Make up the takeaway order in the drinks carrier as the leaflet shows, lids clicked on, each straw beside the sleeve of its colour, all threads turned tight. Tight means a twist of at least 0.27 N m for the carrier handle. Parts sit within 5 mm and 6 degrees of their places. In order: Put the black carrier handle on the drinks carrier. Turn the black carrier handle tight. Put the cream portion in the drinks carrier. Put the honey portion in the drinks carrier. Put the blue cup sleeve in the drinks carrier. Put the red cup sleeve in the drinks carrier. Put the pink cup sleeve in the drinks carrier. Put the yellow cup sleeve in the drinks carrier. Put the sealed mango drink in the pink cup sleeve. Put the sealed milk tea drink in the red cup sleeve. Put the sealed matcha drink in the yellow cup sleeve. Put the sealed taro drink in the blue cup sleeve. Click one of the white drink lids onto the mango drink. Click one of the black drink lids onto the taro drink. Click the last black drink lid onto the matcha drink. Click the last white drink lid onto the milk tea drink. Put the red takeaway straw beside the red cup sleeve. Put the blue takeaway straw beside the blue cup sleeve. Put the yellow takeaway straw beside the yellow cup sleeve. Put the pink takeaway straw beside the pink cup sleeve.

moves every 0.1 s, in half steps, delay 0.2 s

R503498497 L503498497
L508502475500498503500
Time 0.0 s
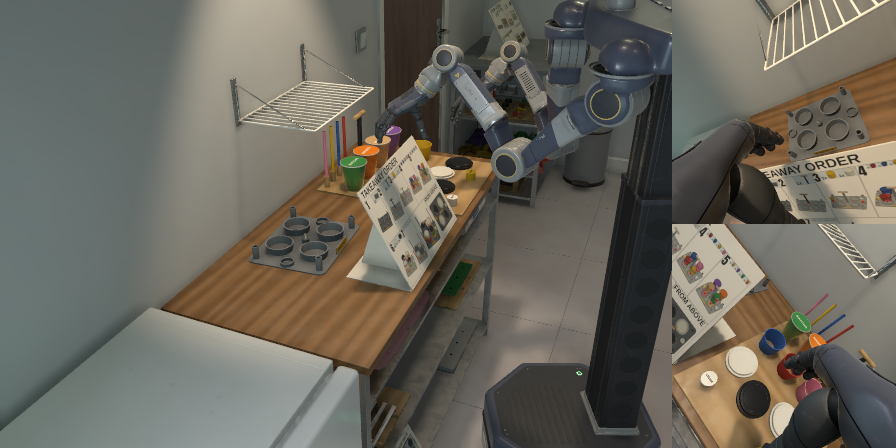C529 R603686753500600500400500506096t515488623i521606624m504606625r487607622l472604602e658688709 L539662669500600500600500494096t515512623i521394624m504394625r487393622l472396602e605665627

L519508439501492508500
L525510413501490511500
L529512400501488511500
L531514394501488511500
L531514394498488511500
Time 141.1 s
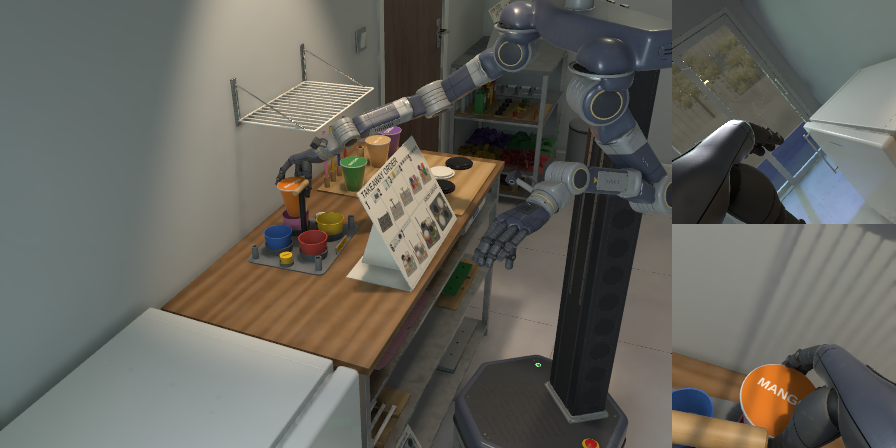C529 R461713702470593481419485556084t514497625i524600625m506592626r490543556l478542551e570659732 L574680536461587468567550555096t515512623i521394624m504394625r487393622l472396602e679676596

hold
R500496500500500503500
R502500503497500512500
R505506506495500516500
R505522504497500510500
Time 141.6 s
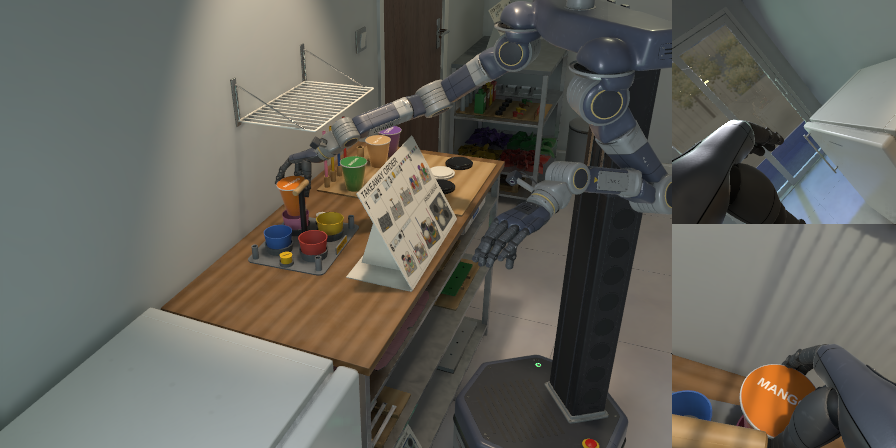C529 R461713703468593482419484557084t514497625i524600625m506592626r490543556l478542551e570659731 L574680536461587468567550555096t515512623i521394624m504394625r487393622l472396602e679676596

R504540502
R503556498t501524502i497476502m501487499
R502556499
R502542499e493506483
R503522500e493500490
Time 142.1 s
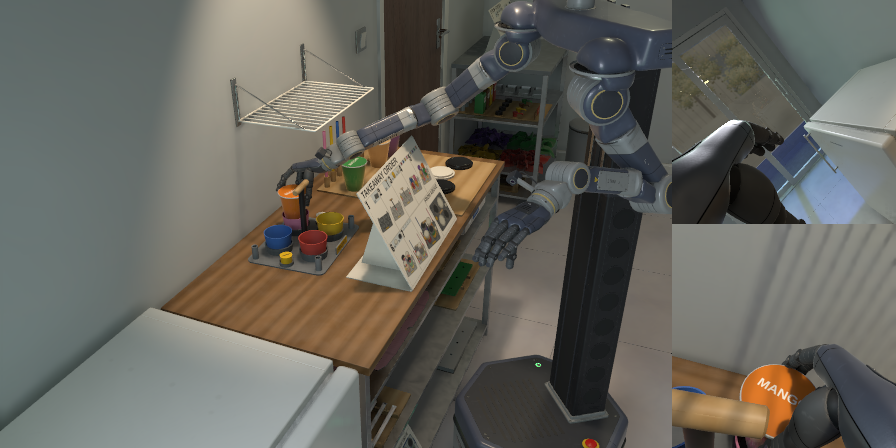C529 R461722704462590480421479557084t514497625i524600625m506592626r490543556l478542551e573664729 L574679537461587468567550555096t515512623i521394624m504394625r487393622l472396602e679676596

R504506499
hold
hold
hold
R503478500
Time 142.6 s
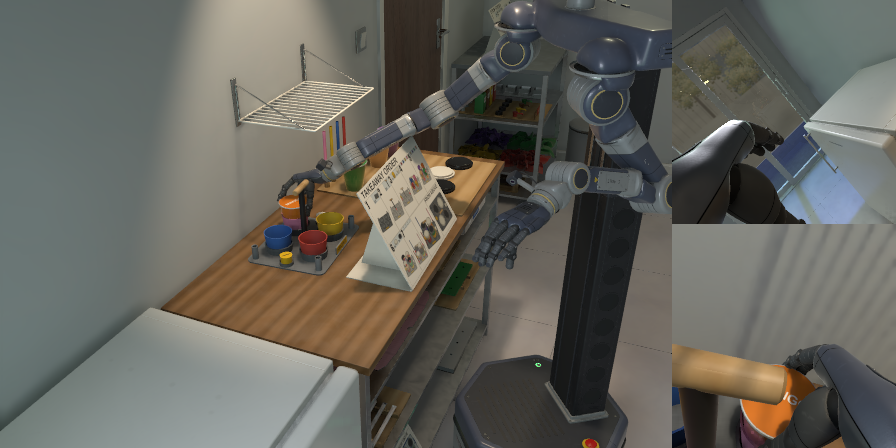C529 R461729704461590480421479557083t514497625i523600625m506592627r490543556l478542551e572665726 L574679536461587468567550555096t515512623i521394624m504394625r487393622l472396602e679676596

R504456499
R503444500
R503444500
R502444499e497482520
R502450499e496482518
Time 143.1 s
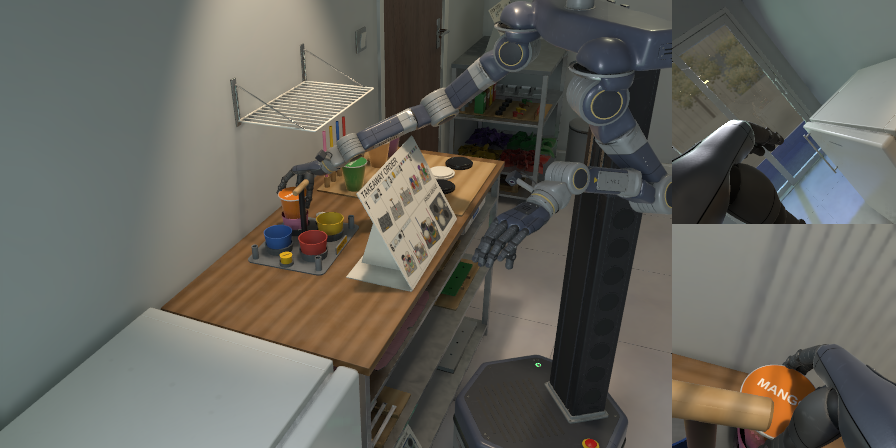C529 R461720704462590480421479557083t514497625i523600625m506592627r490543556l478542551e573665729 L574680536461587468567550555096t515512623i521394624m504394625r487393622l472396602e679676596

R502468499e497490510
Re498496504
Rt500524502i499477502m501488499
hold
R504494499
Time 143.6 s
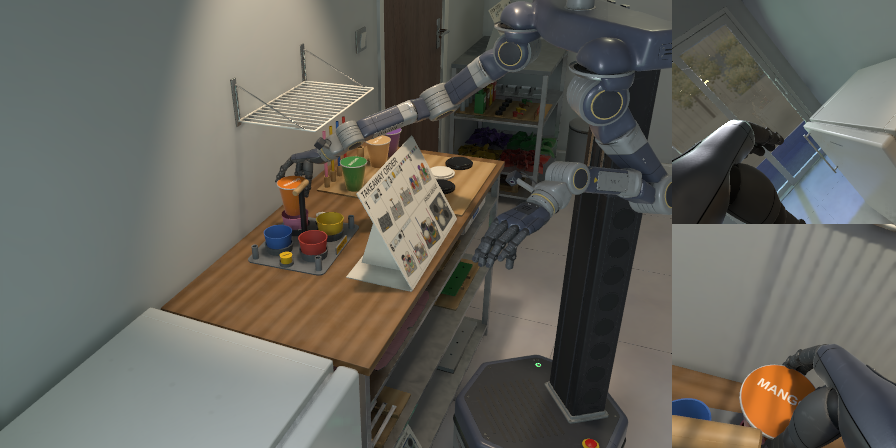C529 R461713704462590480421479557083t514497625i523600625m506592627r490543556l478542551e573662732 L574680536461587468567550555096t515512623i521394624m504394625r487393622l472396602e679677596

R509494499496500501500
R512496496491500501500
R509514499
R504536499
R502552499
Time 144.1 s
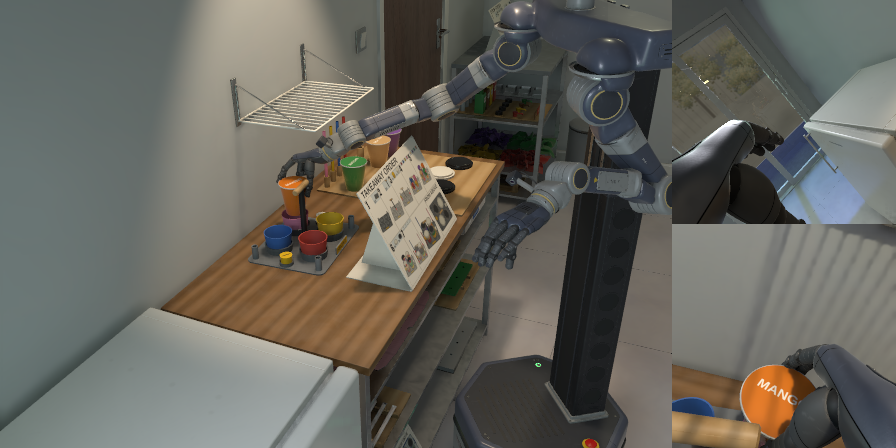C529 R462713703461589476421481558083t512498625i524600625m506592627r490543556l478542551e574663733 L574679536461587468567550555096t515512623i521394624m504394625r487393622l472396602e679677596

R502558499t503524502
R504546499e494506482
R504528499
hold
R504498499
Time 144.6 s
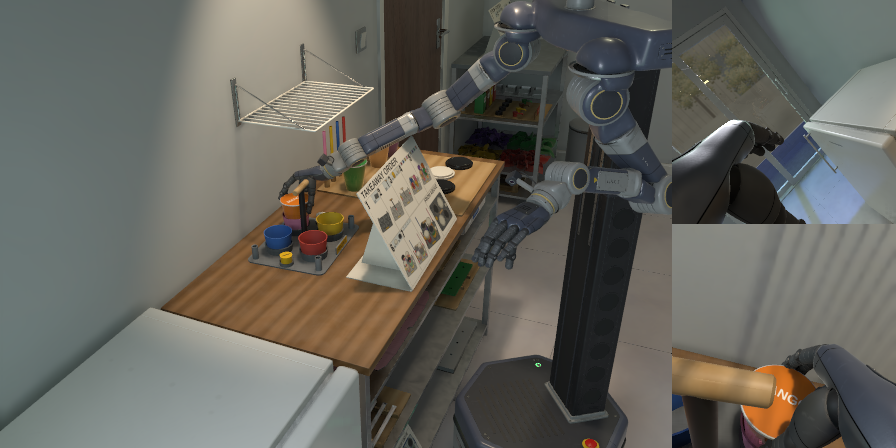C529 R462727703461589476421481558083t513498625i524600625m506592627r490543556l478542551e574666728 L574679536461587468567550555096t515512623i521394624m504394625r487393622l472396602e679677596

hold
hold
Rt503524502i497477502m500488499
Rt498492498i500505499m500509500l501500500
Rt497485496i501507499m501513499
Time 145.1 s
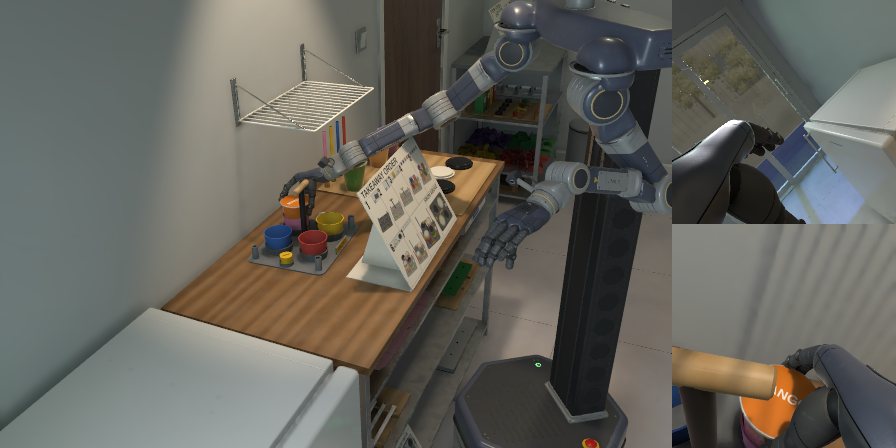C529 R462728703461589476421481558083t513498625i524600625m506592627r490543556l478542551e574666727 L574680536461587468567550555096t515512623i521394624m504394625r487393622l472396602e679676596

Rt497485496i502508498m502513499
Rt498489495i502508497m501514497
R502502499t500495498i499505498m499509499
Rt501500500i497502499m498505499
Rt501502501m498501500
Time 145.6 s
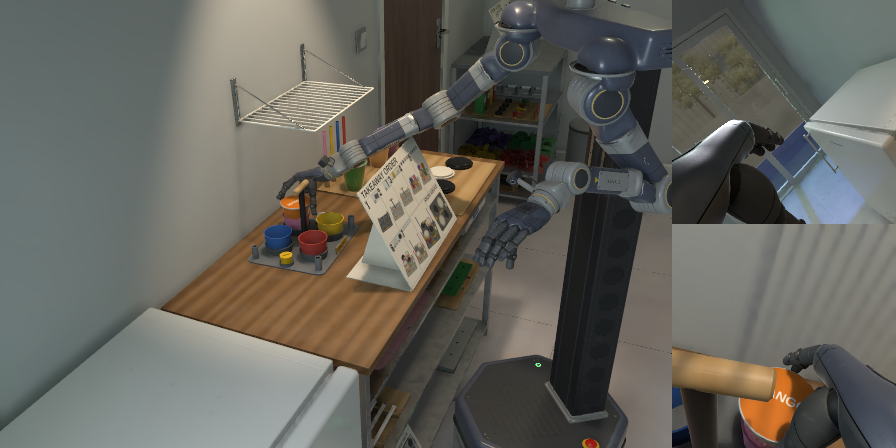C529 R462727703461589476421481558096t510481620i526610623m507609625r490543556l479542551e574666727 L575680536461587468567550555096t515512623i521394624m504394625r487393622l472396602e679676596

Rm498499500
Ri499500500
hold
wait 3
R501500502
hold
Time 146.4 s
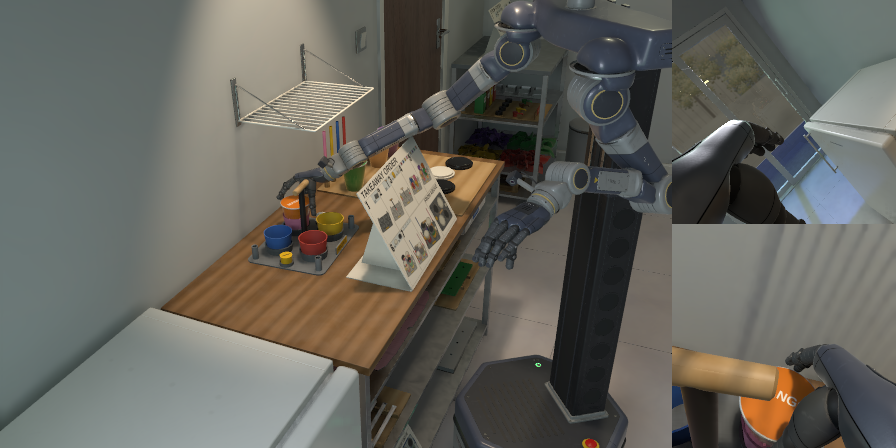C529 R462728703461589476421481558096t511483621i522611622m504611625r490543556l479542551e574666727 L574680536461587468567550555096t515512623i521394624m504394625r487393622l472396602e679676596

hold
R503494500
R507482503
R512468506
R516456508
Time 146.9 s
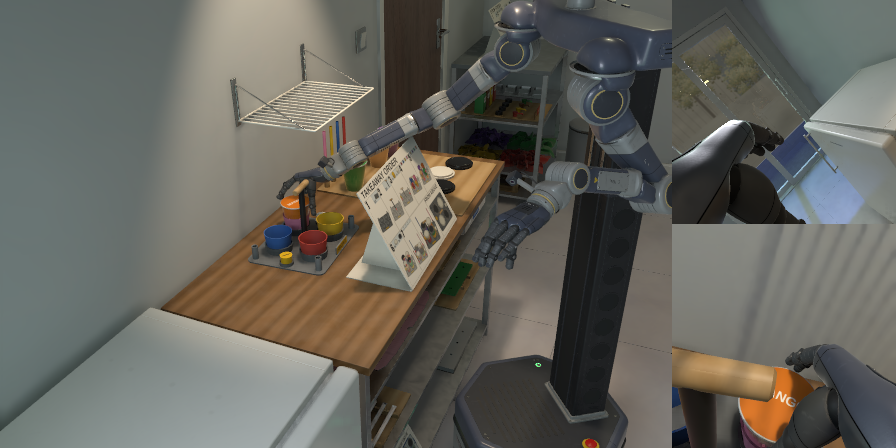C529 R462727703461589476421481558096t511483621i522611622m504611625r490543556l479542551e574666727 L574680536461587468567550555096t515512623i521394624m504394625r487393622l472396602e679676596

R519450513502500499500
R535454534507502493500e522488541
R551466557514506485500e530486548
R562486571517504483500e537490545
R562500579515502484500e542492541
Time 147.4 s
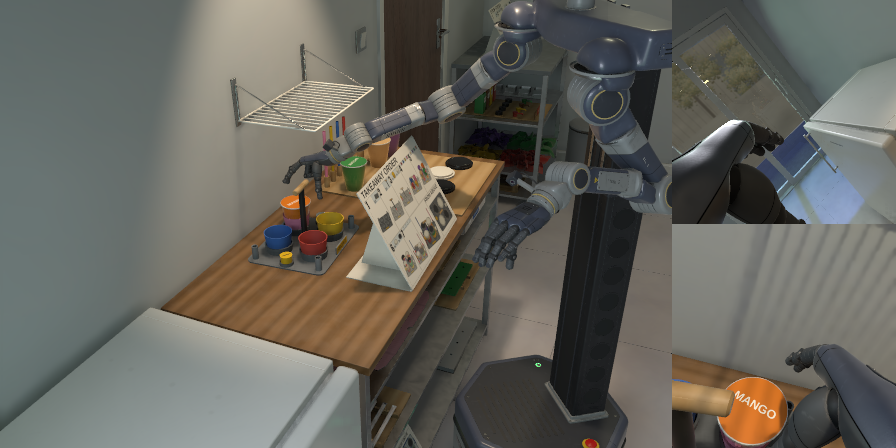C529 R469716710464591480421481558096t511483621i522611622m504611625r490543556l479542551e579665735 L574680536461587468567550555096t515512623i521394624m504394625r487393622l472396602e679676596

R561506581514504485500e543494536
R560506580513504483500e541492532
R557502582512506486500e542492531
R555496583510510490500e544492527
R554490585507512493500e545492524
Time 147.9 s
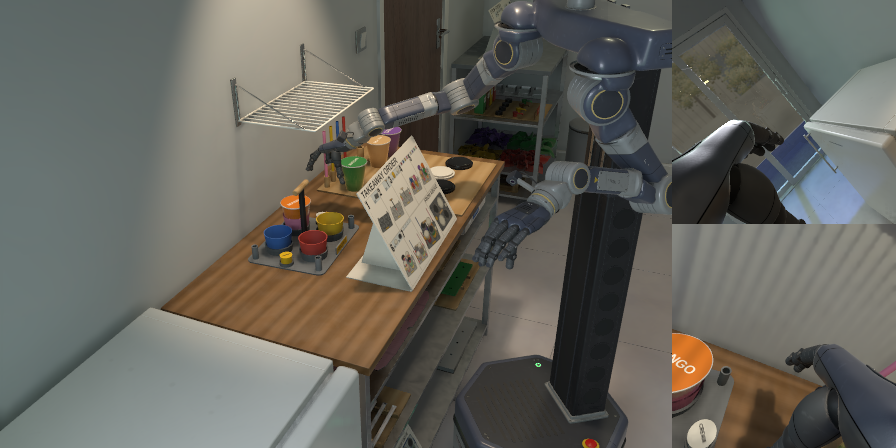C529 R486716733478597495421485559096t511483621i522611622m504611625r490543556l479542551e591663746 L574679537461587468567550555096t515512623i521394624m504394625r487393622l472396602e679677596

R552486586505514494500e544492523
R552486586506516495500e544492520
R552486586508516497500e543492518
R552490586508516497500e541492515
R550494587506516495500e535492511
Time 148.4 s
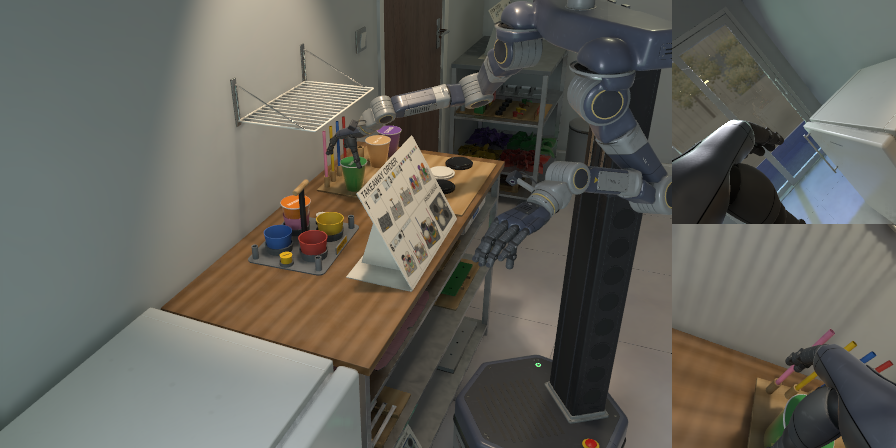C529 R500714757483599504428485568096t511483621i522611622m504611625r490543556l479542551e604661753 L574679537461587468567550555096t515512623i521394624m504394625r487393622l472396602e679677596

R550496587508514494500e533490511
R550500587508514494500e528488512
R549498588507516493500e523486511
R546494590507518493500e514486509
R543494590505518494500e510484510
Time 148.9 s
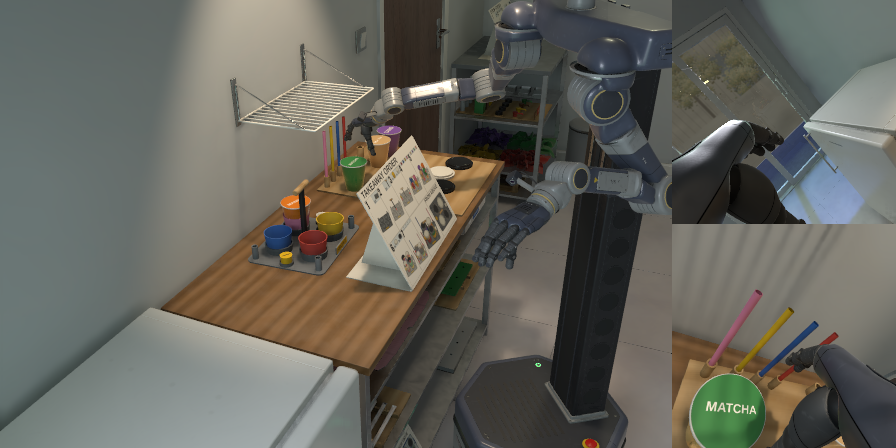C529 R514713782490599513438483577096t511483621i522611622m504611625r490543556l479542551e615659757 L574679537461587468567550555096t515512623i521394624m504394625r487393622l472396602e679677596

R542496588505518494500e504484512
R541498591507520493500e495484511
R539506588505520494500e486488508
R528522569505518494500e477494502
R519534543504514492500
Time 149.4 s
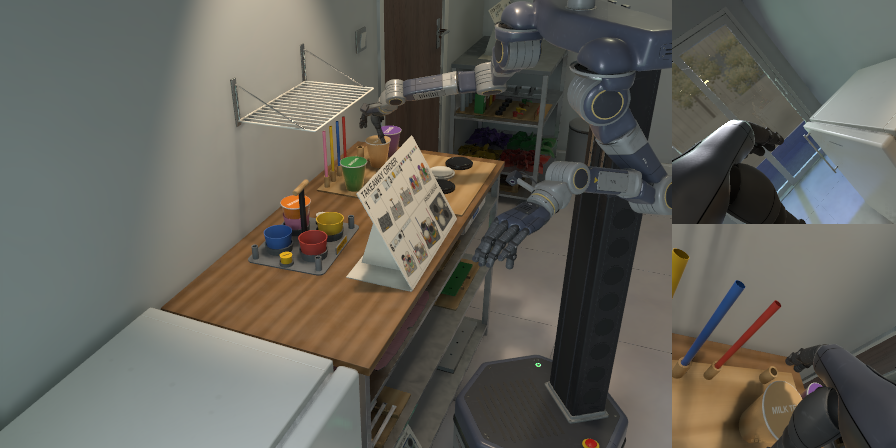C529 R526713809499598519452483586096t511483621i522611622m504611625r490543556l479542551e616654760 L574679537461587468567550555096t515512623i521394624m504394625r487393622l472396602e679677596

R508524519504508495500
hold
hold
hold
hold
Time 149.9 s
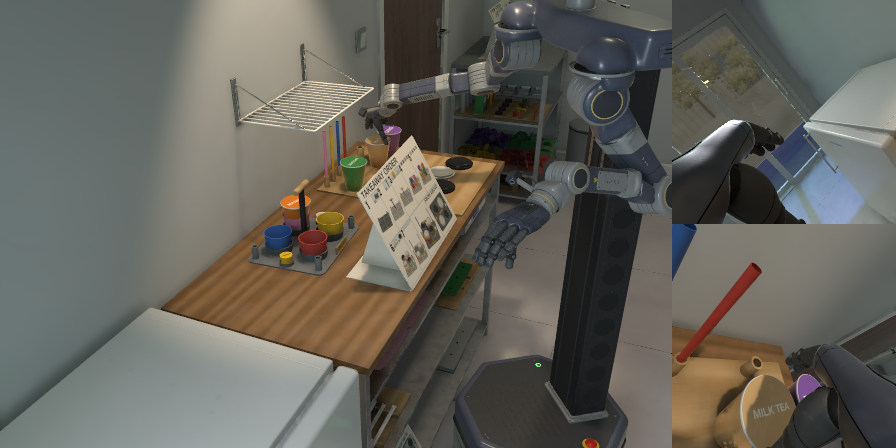C529 R529719817505598521459483590096t511483621i522611622m504611625r490543556l479542551e611654760 L574680537461587468567550555096t515512623i521394624m504394625r487393622l472396602e679677596

hold
R504526502
R506550505
R505546504
R504530502
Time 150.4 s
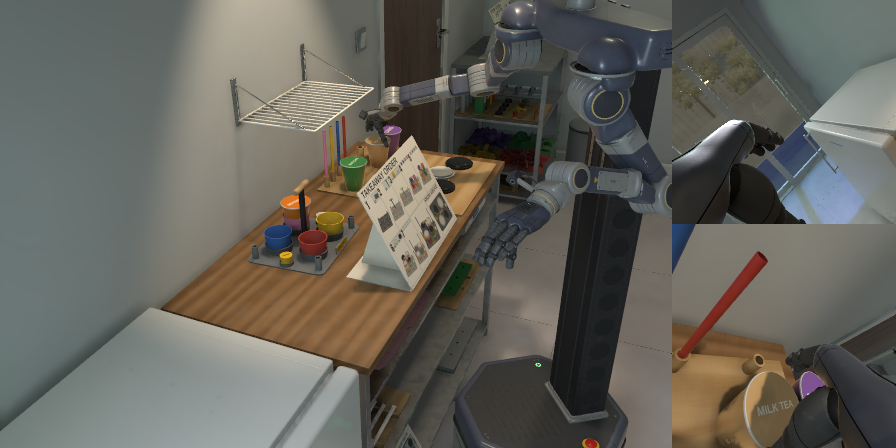C529 R530723818506598521459483589096t511483621i522611622m504611625r490543556l479542551e611655759 L574679537461587468567550555096t515512623i521394624m504394625r487393622l472396602e679677596

R503514500
Rt501500501
Rt502501501
hold
Rt503508503i502487503m502491500r500497510l500497509
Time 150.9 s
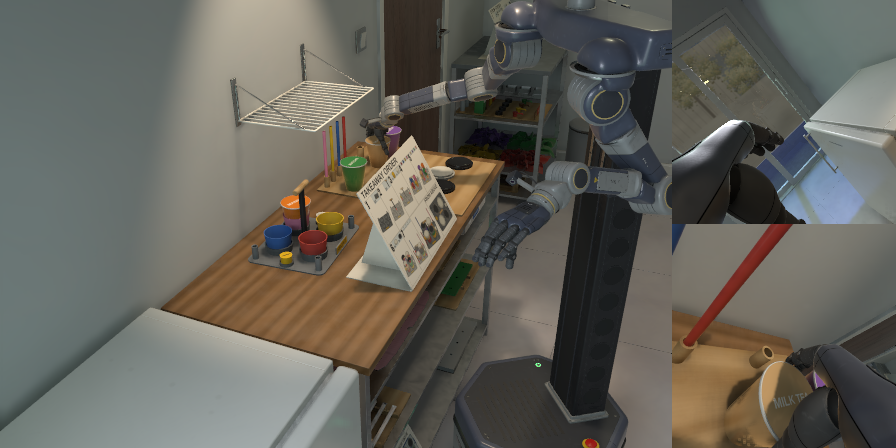C529 R530729819505598521459483589096t512483621i522611622m504611625r490543556l479542551e608657757 L574679537461587468567550555096t515512623i521394624m504394625r487393622l472396602e679677596

Rt502516503i502479503m502483500
Rt502512503
Rt501499500i500500501m501487500
Rt500507501i499495501m500499500
Rt500522503i499488501m500495500r500501498l501501498
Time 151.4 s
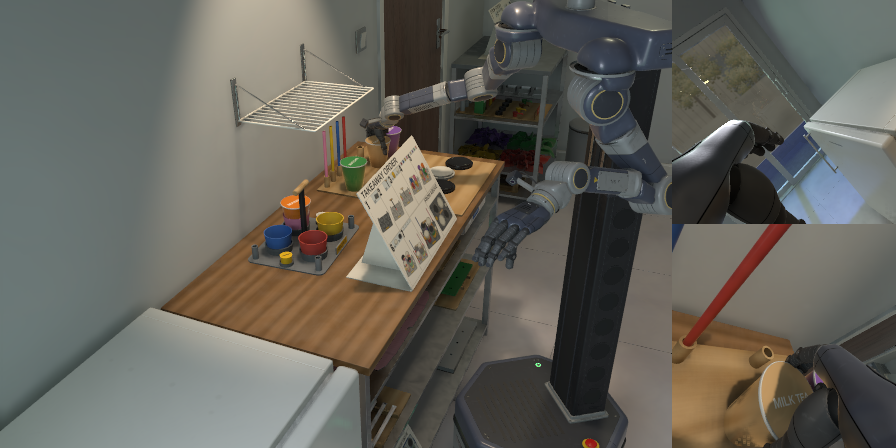C529 R530729819505597522459482589088t515493624i524597624m506595625r490540565l478539560e608657757 L574679537461587468567550555096t515512623i521394624m504394625r487393622l472396602e679677596

Rt501536502i499479501m500491500r500500497
Rt501535501i499479501m500486499l501501497
Rt502530500i498478501m500485499r500500497l501500497
Rt501527501r500500497
Rl500500498
Rr500501497l500500498
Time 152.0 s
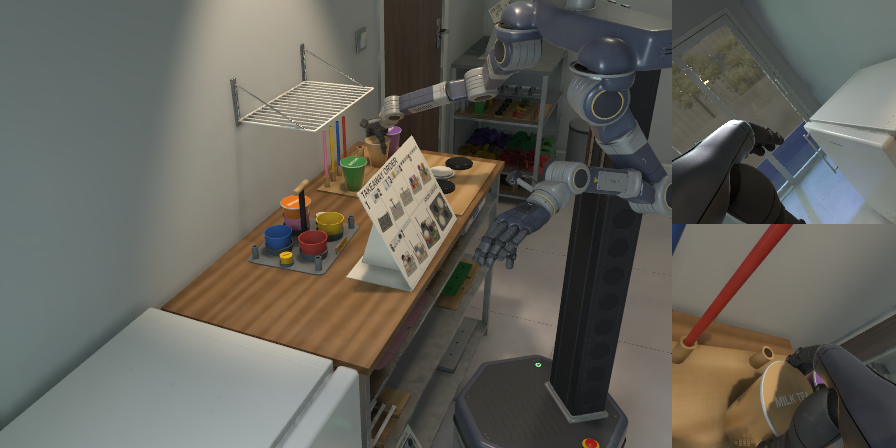C529 R530729819505597522459482589079t514501625i524596624m506593625r490540562l479540556e608657757 L574679537461587468567550555096t515512623i521394624m504394625r487393622l472396602e679677596

hold
Rr500501497l500501498
hold
hold
Rr500501499l500501498
R503498498
hold
Rr500501499
R503498498
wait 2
R504474492498496501500
R503450480498490501500e533482515
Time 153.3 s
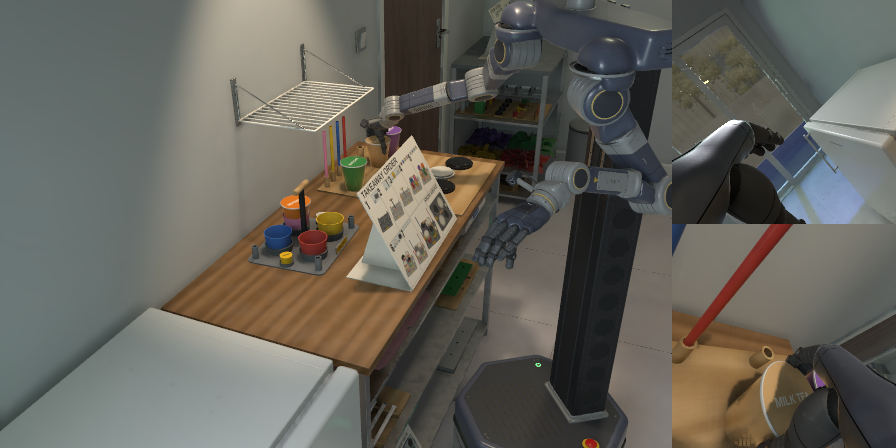C529 R530729819505597522459482589080t514500625i524596624m506593625r490543556l478541551e609658757 L574679537461587468567550555096t515512623i521394624m504394625r487393622l472396602e679677596

R500430458500484500500
R498426430500482500500
R499432414500482500500
R498442408500484500500e531496502
R495450405499486498500e520494503
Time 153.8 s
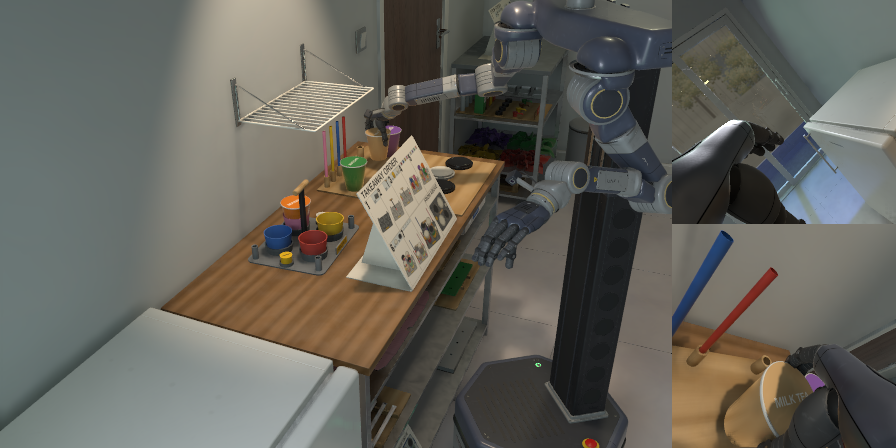C529 R530717810502598522450482585080t514500625i524596624m506593625r490543556l478541551e618655759 L574679537461587468567550555096t515512623i521394624m504394625r487393622l472396602e679677596

R494454403499486498500e511498502
R494456403500486500500e506500501
R495458400500486500500
R495458400500484500500
R492460400500484500500e484498502
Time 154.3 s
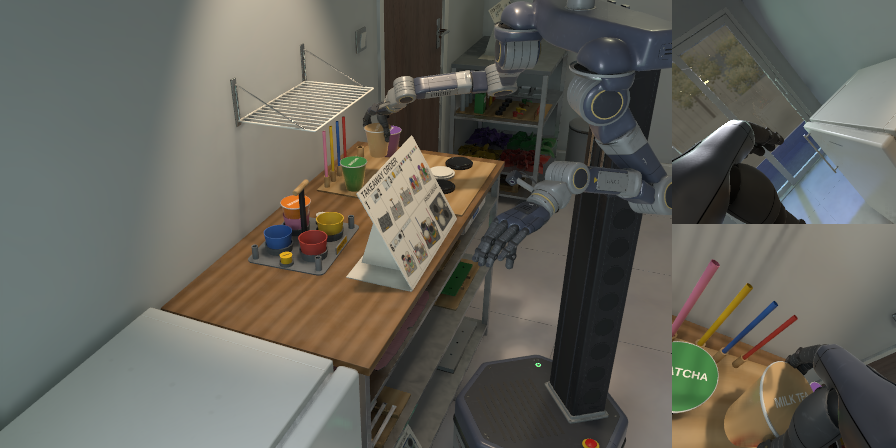C529 R529704784499598522438482577080t514500625i524596624m506593625r490543556l478541551e625655759 L574680537462587468567550555096t515512623i521394624m504394625r487393622l472396602e679677596

R489464399500482500500e475494503
R488466398500480500500e470498502
R489468399499478498500e466500500
R486470399499474498500e461498501
R483472401500470500500e458496500
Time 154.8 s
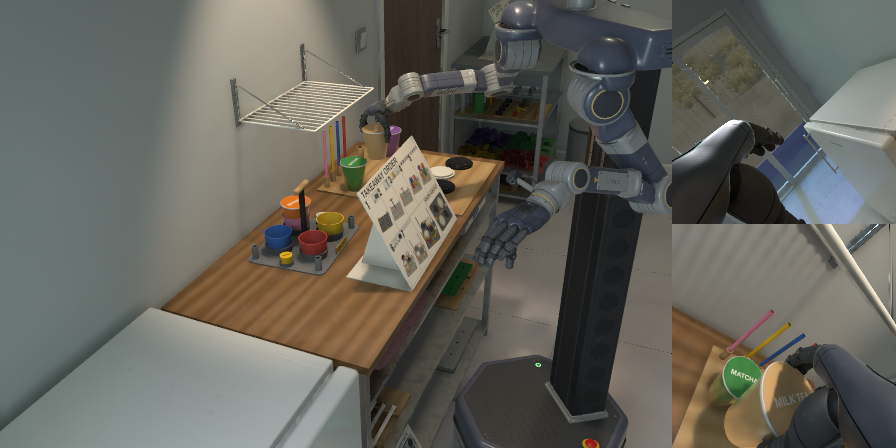C529 R526694756496597522426482565080t514500625i524596624m506593625r490543556l478541551e620655759 L574680537461587468567550555096t515512623i521394624m504394625r487393622l472396602e679677596

R480476404500466500500e458494500
R480482411500466500500e461492501
R479486419500464500500e464490501
R477490428498464501500e470490499
R479494434498464501500e473490500
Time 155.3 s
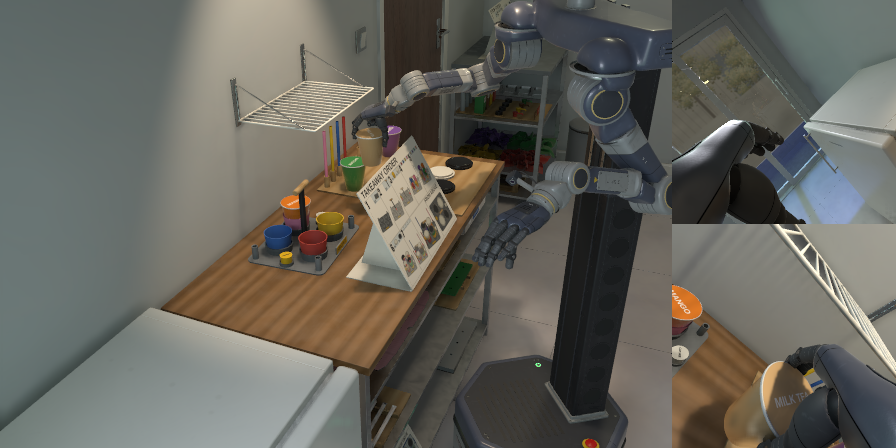C529 R520688729491598520410483541080t514500625i524596624m506593625r490543556l478541551e609654759 L574679537461587468567550555096t515512623i521394624m504394625r487393622l472396602e679677596

R479498436500464500500e473490500
R478498439500464500500e473488500
R477498440500464503500e473486500
R477502440500464503500
R477504440500464500500
